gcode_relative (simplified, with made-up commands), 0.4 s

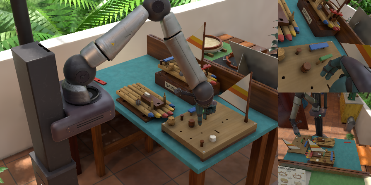R 511 -183 126, 0 1 -100, 84 54 1, 38, tips 15 20 124, 24 73 125, 6 74 125, -10 40 66, -21 39 60. Base. Camera -421 -1022 986, 51 70 -50, 80 -60 -3

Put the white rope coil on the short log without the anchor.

G91 G1 X6.6 Y-36.8 Z-46.1 A-0.3 B0.2 C-1.7 S37.8
